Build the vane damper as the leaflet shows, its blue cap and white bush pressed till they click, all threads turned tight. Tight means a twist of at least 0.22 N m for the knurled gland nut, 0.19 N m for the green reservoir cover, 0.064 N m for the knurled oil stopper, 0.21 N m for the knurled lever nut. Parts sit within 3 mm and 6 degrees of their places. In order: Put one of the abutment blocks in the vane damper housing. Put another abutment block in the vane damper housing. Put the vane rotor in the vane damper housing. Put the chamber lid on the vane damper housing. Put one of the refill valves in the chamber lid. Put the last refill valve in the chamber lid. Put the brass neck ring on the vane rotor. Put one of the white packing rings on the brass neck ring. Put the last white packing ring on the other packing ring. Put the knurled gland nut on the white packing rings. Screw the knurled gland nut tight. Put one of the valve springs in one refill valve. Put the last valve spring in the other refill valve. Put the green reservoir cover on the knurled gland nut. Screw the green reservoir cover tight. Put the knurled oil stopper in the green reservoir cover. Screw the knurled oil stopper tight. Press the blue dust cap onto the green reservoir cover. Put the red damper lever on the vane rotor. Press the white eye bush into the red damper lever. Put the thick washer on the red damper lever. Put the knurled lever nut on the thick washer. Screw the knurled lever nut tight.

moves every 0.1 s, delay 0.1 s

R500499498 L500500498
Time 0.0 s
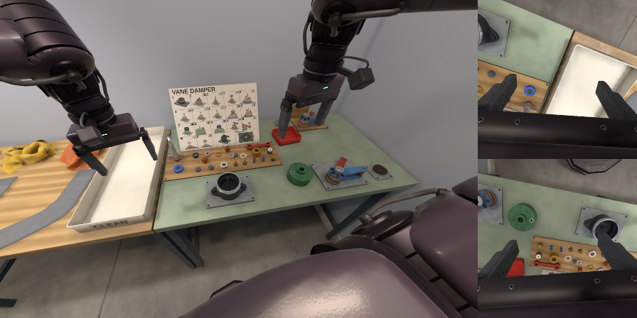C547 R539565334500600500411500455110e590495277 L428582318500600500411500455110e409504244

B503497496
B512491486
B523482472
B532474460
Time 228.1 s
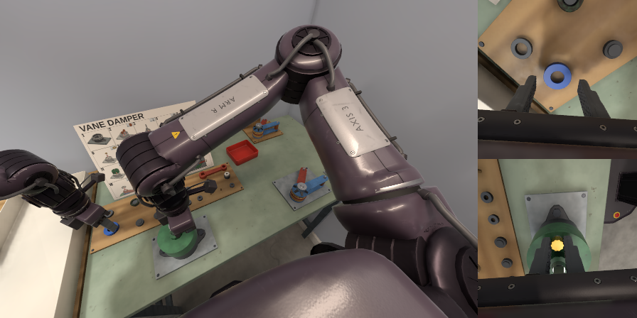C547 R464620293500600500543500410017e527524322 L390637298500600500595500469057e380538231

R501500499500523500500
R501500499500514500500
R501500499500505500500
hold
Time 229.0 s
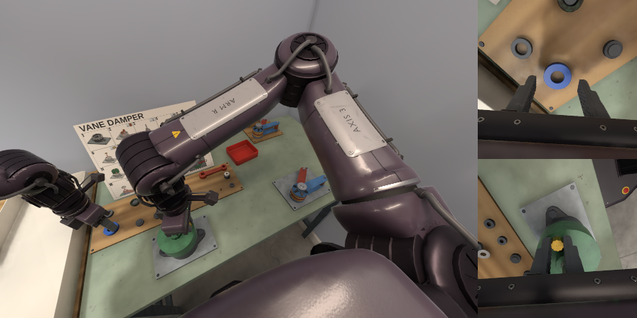C547 R464620293500600500513500401021e527526323 L390637298500600500595500469057e380538231

R501500500500499500500
R501499500500491500500
R501499499500482500500
R501499499500472500500
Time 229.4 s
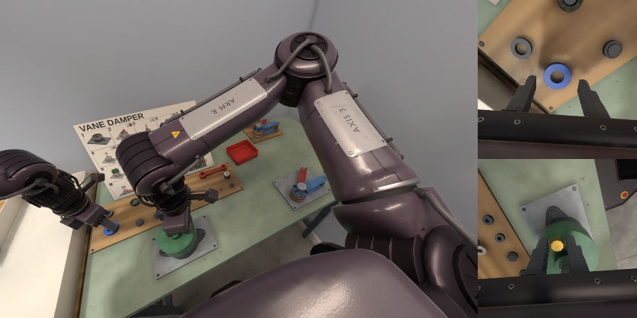C547 R464620293501600500522500403024e527526322 L390637298500600500595500469057e380538231

R502500500500463501500e501491496
R502500500500460501500
R501499500500461500500
R501499499500468500500
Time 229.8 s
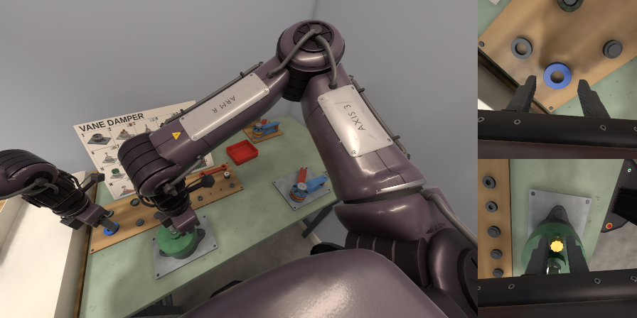C547 R464620293500600500570500429024e527523321 L390637298500600500595500469057e380538231

R501499499500477500476e499494496
R502499499500488500500
hold
hold
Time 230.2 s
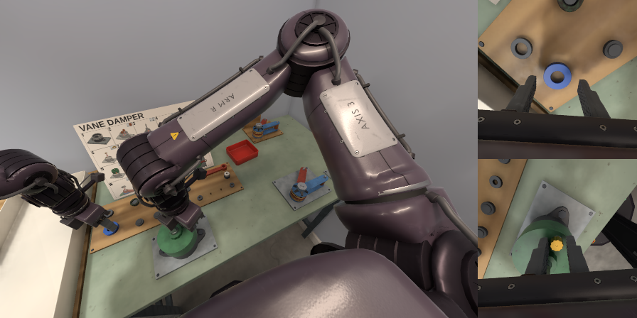C547 R464620293501600500588500452024e527520319 L390637298500600500595500469057e380538231

R501500500500500500500
hold
hold
hold
R502500499500510500500
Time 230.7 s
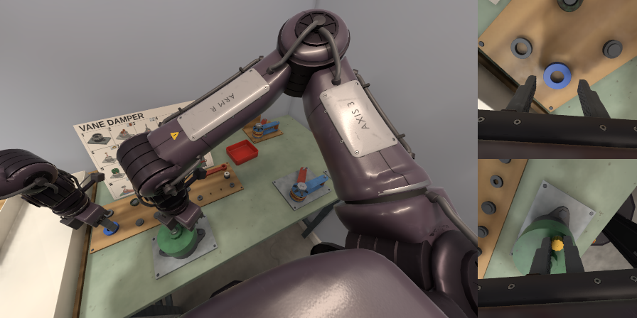C547 R464620293500600500588500452016e527520319 L390637298500600500595500469057e380538231

R502500499500521500500
R502500499500524500500
R502500499500524500500
R502500499500525500500e499504502
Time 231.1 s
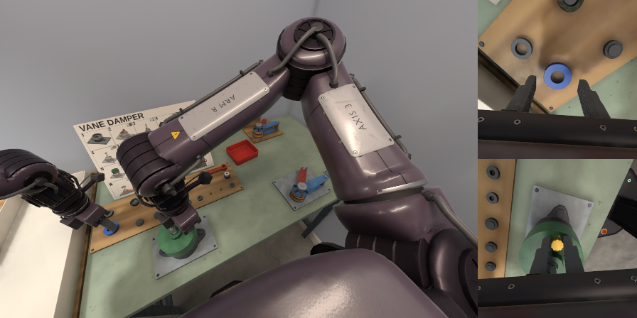C547 R464620293500600500570500429016e527522320 L390637298500600500595500469057e380538231

R502500500500526500500
R502500499500526500500
R502500499500525500500
R502500499499525500500
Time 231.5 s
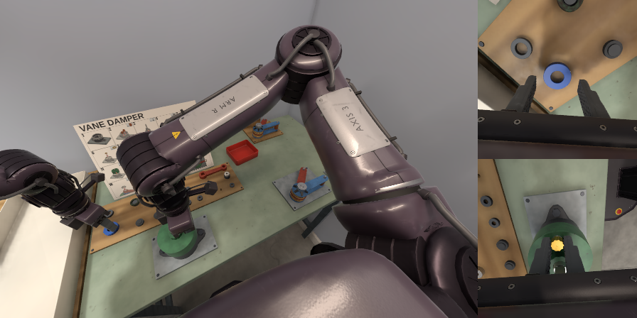C547 R464620293500600501539500408017e527524322 L390637298500600500595500469057e380538231

R501500499499523500500
R501500499500514500500
hold
hold
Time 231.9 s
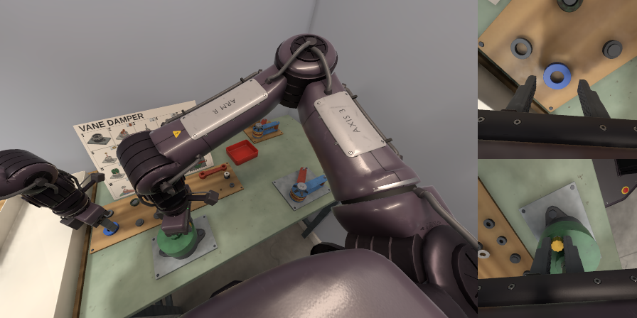C547 R464620293500600500512500401016e527527323 L390637298500600500595500469057e380538231

L501502499
L501507499
L501512499
L501514499
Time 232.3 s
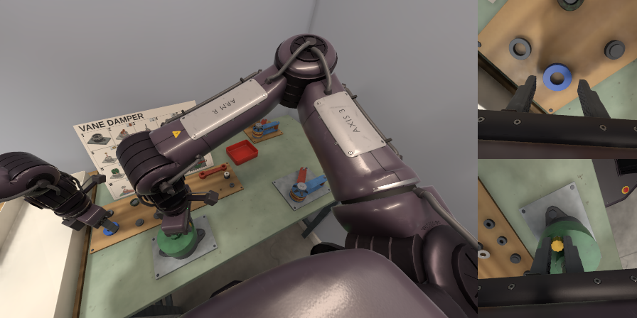C547 R464620293500600500512500401016e527527323 L390640298500600500595500470057e380538231

L501512499
L501508499
hold
Le500504502
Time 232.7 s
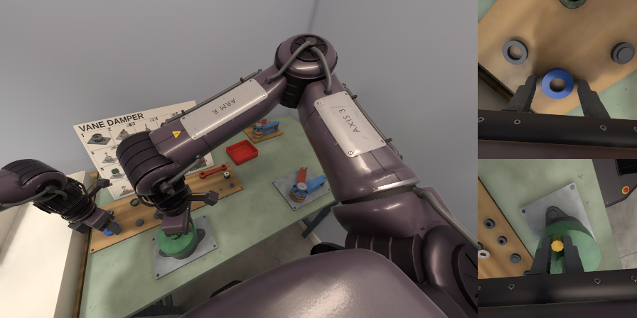C547 R464620293500600500512500401016e527527323 L390645298500600500595500469057e380541232

R501500499500500500510 L501499500500500500460
R501500499500500500509 L501500500500500500460
L501499500500500501460
hold
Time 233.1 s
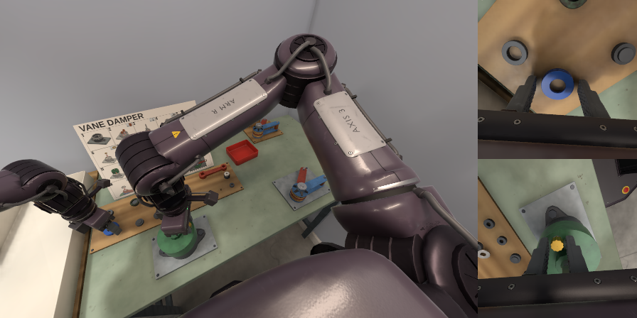C547 R464620293500600500512500401026e527527323 L390645298500600500595500469057e380542232

R502499500 L502499499500500500460
L502499499500500500490
R502498500e500496498 L501499499500500500490
R501491499e501487495 L501499500500500500490
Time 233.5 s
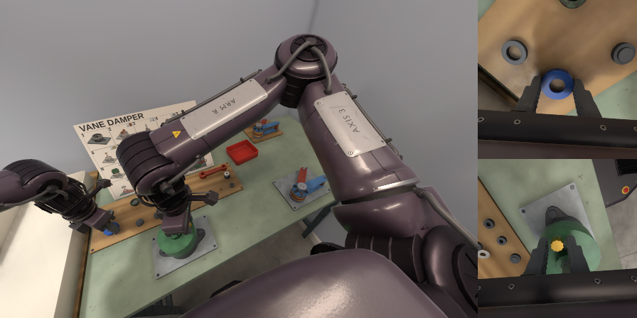C547 R464620293500600500512500401025e527527323 L390645298500600500595500469043e380542232

R501482499e504480492 L501497500
R502472501e508478491 L501492499
R503465504500499500510e511476489 L502484499
R503471513500498500500e512481492 L507474498
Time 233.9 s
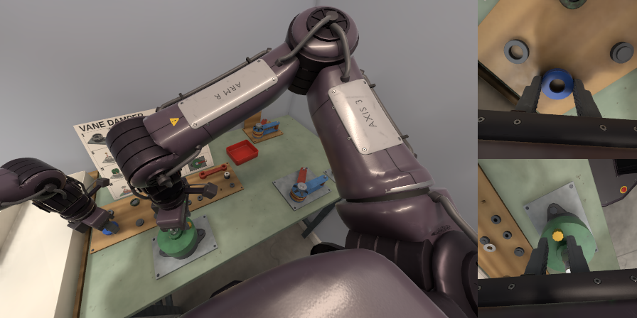C547 R464610293500600500513500401025e529519320 L390643298500600500595500469043e380541232

R503483524500497500500e511491497 L515468497
R503497538500495500500e510500502 L526468496
R504508547500493500500e508505505 L536471494
R504516549500493500500e504508506 L541473493
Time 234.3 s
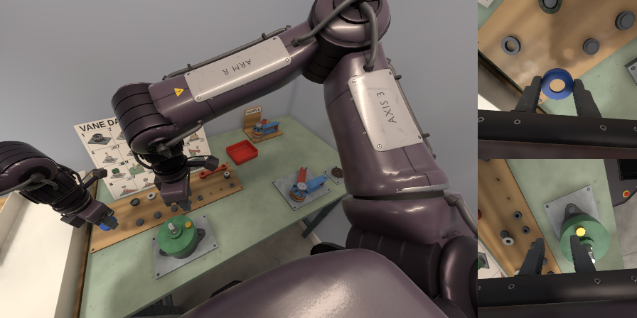C547 R464605307500600500519500402035e535514318 L398629297500600500595500470043e380536230

R504520547500493500500e500510507 L543474493e507484506
R504522546500493500500e497512507 L544474492e511479508
R504523546501493500500e495513507 L544473492e514475509
R504523546501493501500e492514506 L543474492e516474509
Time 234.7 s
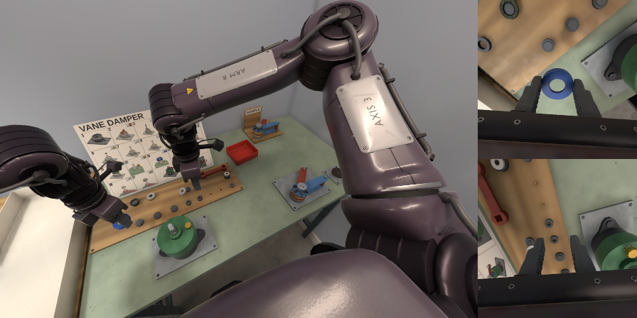C547 R465614328501600499530499404035e536518321 L417618294500600500595500469043e383528231

R504523547501493501500 L543474492e516477510
R504523547501493500500 L544476492e519476510
R503523545501493500500e487526508 L545478492e521478512
R502523538500493501500e490533511 L546485491e519486516
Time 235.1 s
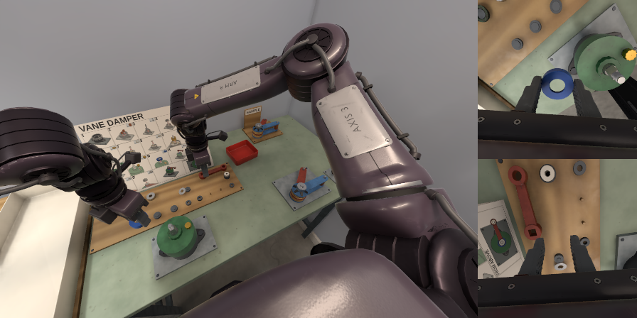C547 R466625349501600500540500408035e532524323 L436607291500600500595500469043e391517234

R503523530500495501500e490530508 L545493492e517493519
R502521517501497500500e491524505 L535503494
R500516506e494521504 L524510495
R499508500 L513514496
